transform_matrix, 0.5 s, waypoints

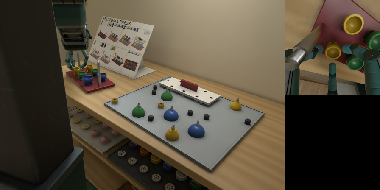R 578 361 65, -1 0 -100, -54 -84 0, 47, tips 0 -32 153, 28 16 152, -27 16 152. Base. Camera -317 -308 468, 84 28 -47, 33 -94 3
matrix: 0.841 -0.541 -0.009 0.578 -0.541 -0.841 0.002 0.361 -0.008 0.003 -1.000 0.065; gripper: 0.047; thumb: 0.000 -0.032 0.153; index: 0.028 0.016 0.152; middle: -0.027 0.016 0.152
base: 0.000 0.000 0.000

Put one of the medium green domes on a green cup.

matrix: 0.761 -0.649 0.021 0.532 -0.649 -0.761 0.006 0.259 0.012 -0.018 -1.000 0.160; gripper: 0.021; thumb: 0.000 -0.017 0.152; index: 0.016 0.009 0.152; middle: -0.016 0.009 0.152
